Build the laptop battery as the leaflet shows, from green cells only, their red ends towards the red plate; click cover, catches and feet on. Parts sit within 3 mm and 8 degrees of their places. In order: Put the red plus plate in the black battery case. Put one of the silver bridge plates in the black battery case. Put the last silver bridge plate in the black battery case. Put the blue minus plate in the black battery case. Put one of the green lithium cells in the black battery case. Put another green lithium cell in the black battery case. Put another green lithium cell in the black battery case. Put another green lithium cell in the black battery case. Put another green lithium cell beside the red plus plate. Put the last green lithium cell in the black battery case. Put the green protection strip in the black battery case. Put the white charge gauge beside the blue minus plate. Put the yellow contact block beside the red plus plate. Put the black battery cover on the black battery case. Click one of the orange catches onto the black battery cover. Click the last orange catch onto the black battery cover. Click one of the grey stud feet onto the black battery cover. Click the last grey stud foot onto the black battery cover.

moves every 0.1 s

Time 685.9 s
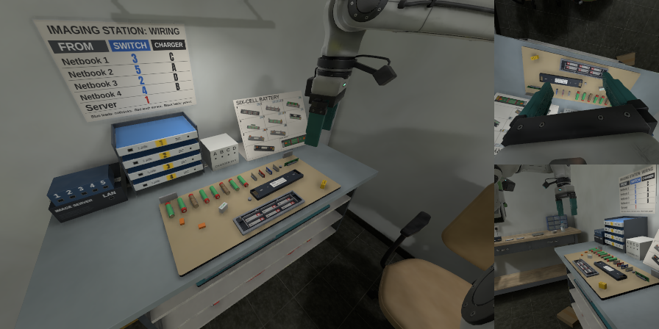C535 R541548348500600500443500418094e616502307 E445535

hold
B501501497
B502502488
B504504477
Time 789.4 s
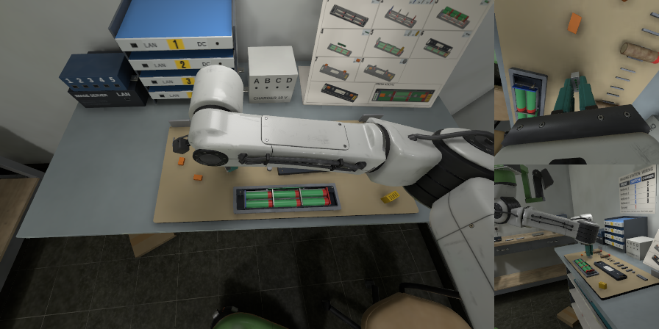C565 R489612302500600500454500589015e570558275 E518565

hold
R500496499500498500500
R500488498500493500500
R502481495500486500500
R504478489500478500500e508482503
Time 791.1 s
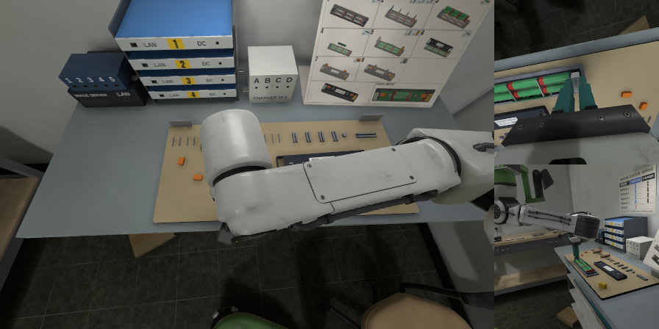C565 R496608278500600500400500497015e582551271 E518565

hold
hold
R500500500
R500501500501500500500
hold
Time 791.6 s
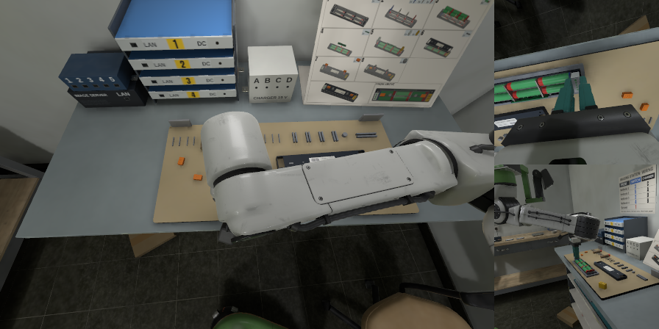C565 R496608278500600500400500496015e582552271 E518565

R500502500
R500504500
R500505500
R500504500
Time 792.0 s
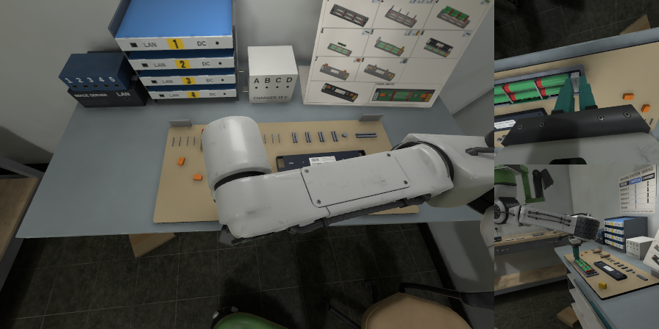C565 R496610278500600501400500496015e582553271 E518565

hold
R500501500
hold
hold
hold
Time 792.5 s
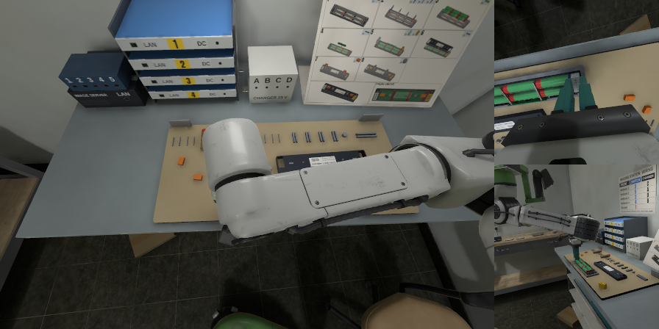C565 R496611278500600500400500496015e582553271 E518565

R500499500500500499511
hold
hold
hold
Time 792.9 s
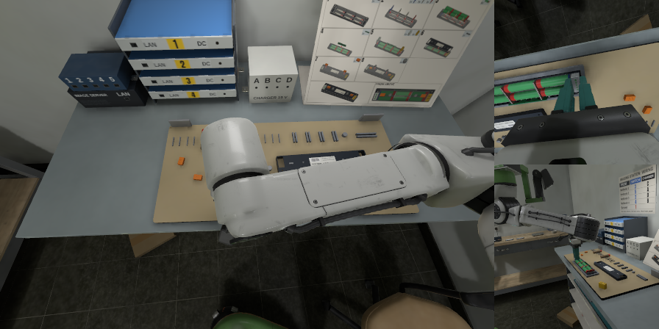C565 R496611278501600500400501497015e581553271 E518565

hold
hold
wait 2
R502496500500501500500
R504488500500502500500
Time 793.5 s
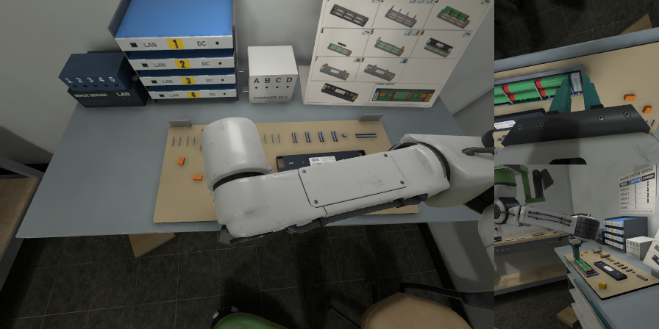C565 R496610278501600500400501497026e582552271 E518565

R513483500500505500500
R527483501500509500500e527489487
R541489501500512500500e538490477
R549494501500515500500e545495467
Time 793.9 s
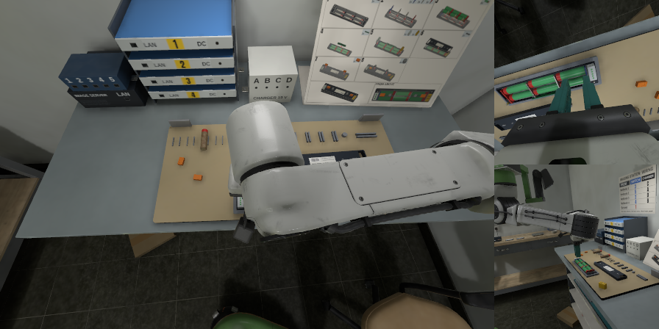C565 R507604278500600501400500509026e592549266 E518565

R553498501500517500500e546499460
R555499502500518500500e543497457
R555500502500519500500
R554500501500520500500
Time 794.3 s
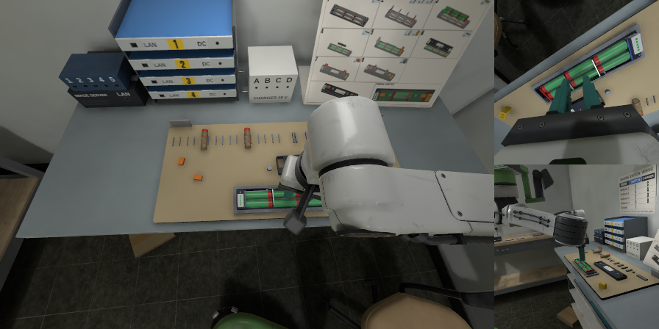C565 R530603279500600501406500535026e610548247 E518565

R554500501499521500500
R554500502499521500500
R554500502500520499500e523494455
R555500501500520499500e519494456
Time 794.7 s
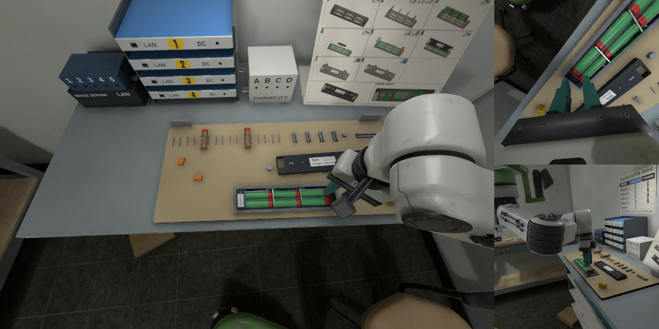C565 R553603280500600500421500561026e622547227 E518565

R555500501500519500500e515494458
R555500502500518500500
R553499502500516500500
R549499502500514500500
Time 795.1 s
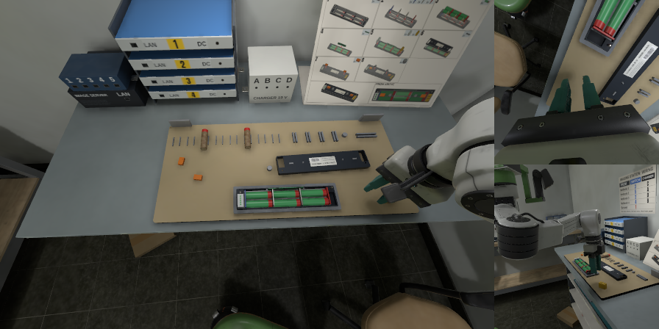C565 R576604280499600500440500580026e627545210 E518565

R540502501500511499500
R528507501500508499500
R516508500500505500500
R507504500
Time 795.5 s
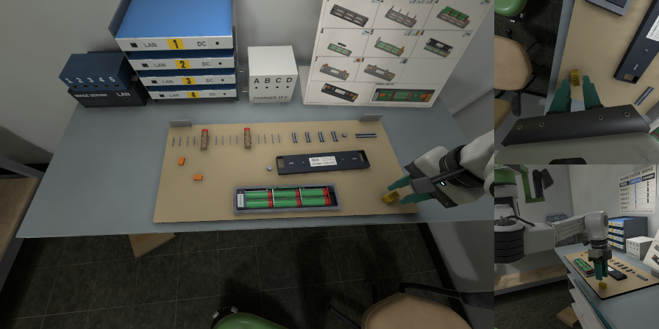C565 R589606281499600500451500587026e628546203 E518565

hold
hold
hold
hold
R499506500500501499500
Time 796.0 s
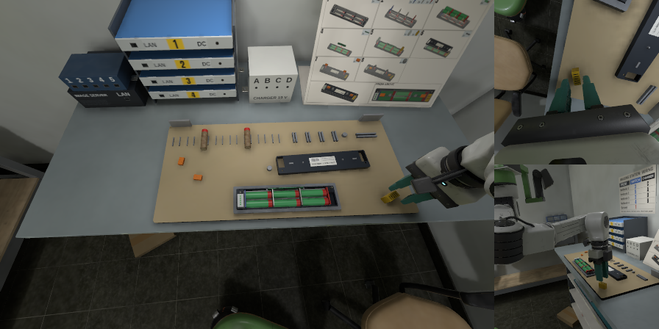C565 R590606281500600500451500587026e628547203 E518565

R499512499500502499500e499504501
R499514499
R500512500
R500508500
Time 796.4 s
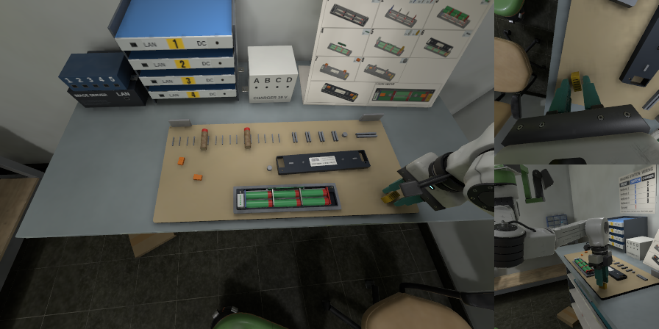C565 R590612281500600500453500588026e627549203 E518565

hold
hold
hold
R500499500500500500485
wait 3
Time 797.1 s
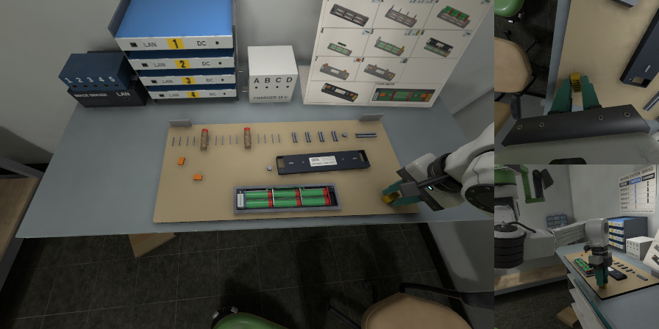C565 R590612280500600500453500588018e627549203 E518565

hold
hold
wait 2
R499495500500498500500
R498487500500495500500
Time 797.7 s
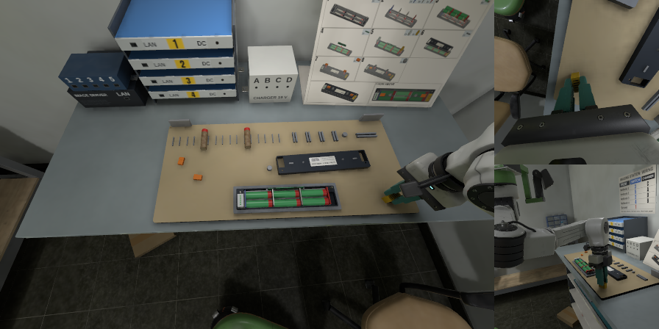C565 R589610280500600500451500587015e627549203 E518565

R492479500500488500500
R481476500500480500500
R472479499500474500500
R466486499499471501500e499487521
